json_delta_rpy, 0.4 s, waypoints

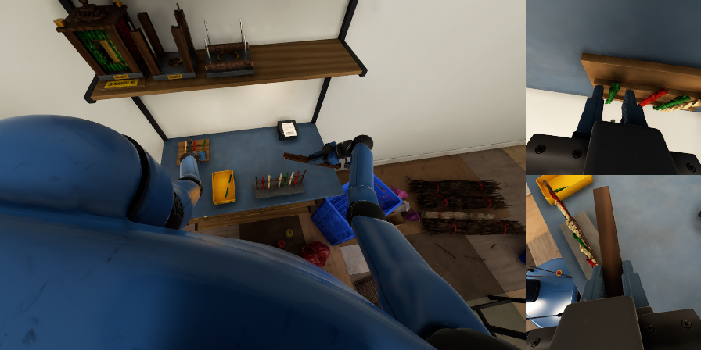R 626 7 220, -13 69 -71, 98 18 0, 24. L 531 639 39, 63 32 -71, -46 89 0, 26. Base. Camera 91 27 919, 45 20 -87, 41 -91 0

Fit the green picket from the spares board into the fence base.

{"right": {"position": {"x": -0.1, "y": -0.1, "z": 0.1}, "grip": 0.00}, "left": {"position": {"x": -1.5, "y": 0.0, "z": -8.1}, "rotation": {"roll": 0.0, "pitch": 0.0, "yaw": -0.3}}, "base": {"forward": -0.1, "left": -0.1, "turn_left": 0.0}}
